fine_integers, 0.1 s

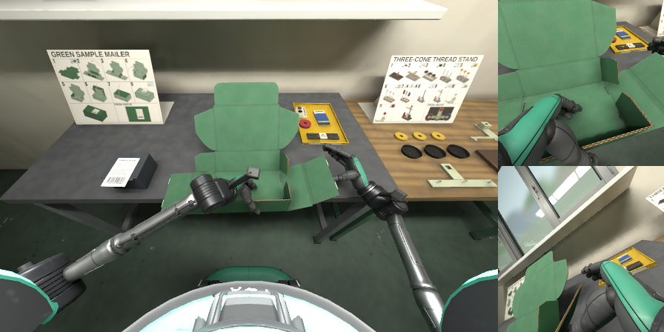R 470 -255 865, 33 93 -14, 89 -27 36, 96, tips 14 -12 122, 21 106 124, 4 107 125, -13 107 121, -28 105 102. L 363 -19 815, -14 -53 -84, -97 -10 22, 85, tips 15 1 124, 21 -96 127, 4 -101 125, -9 -91 120, -28 -97 106. Base. Head 0 47. Camera 123 0 1304, 60 0 -80, 0 -100 0
46968,-25478,86483,-14150,-14535,-16099,9600,1432,-1194,12222,2137,10584,12410,393,10658,12512,-1263,10685,12129,-2820,10481,10196,36291,-1905,81476,19786,-16807,3355,8495,1467,146,12418,2083,-9645,12694,427,-10052,12501,-948,-9052,12037,-2798,-9671,10629,0,0,0,0,8189

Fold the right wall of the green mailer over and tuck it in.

48786,-24647,86396,-14294,-13041,-14826,9600,1699,-860,12326,2138,10625,12408,397,10646,12504,-1260,10702,12125,-2825,10494,10190,36078,-2039,80571,19632,-16598,3068,8473,1485,50,12436,2101,-10003,12535,418,-10068,12502,-1262,-9592,12152,-2789,-9580,10623,4,10,4,-4,8176
